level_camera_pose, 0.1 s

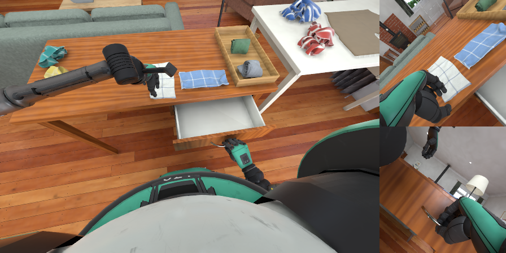R 186 591 181, -30 68 67, -30 -74 61, 0, tips 18 38 124, 22 53 126, 5 50 124, -12 47 121, -26 49 109. L -126 391 338, 1 100 0, 0 0 -100, 26, tips 15 -26 124, 21 -67 125, 4 -67 125, -13 -68 122, -27 -70 110. Base. Head -10 58. Camera 1273, 2 91 42, 100 -2 0
R546648295470568567470426561000t500500500i500500500m500500500r500500500l500500500 L468598335501600500500500400026t500500500i500500500m500500500r500500500l500500500 B500500500 E500500

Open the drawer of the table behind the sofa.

R547647293469568567470426561000t501528486i498482492m500496497r500497499l499499500 L468598334501600500500500400026m500499500
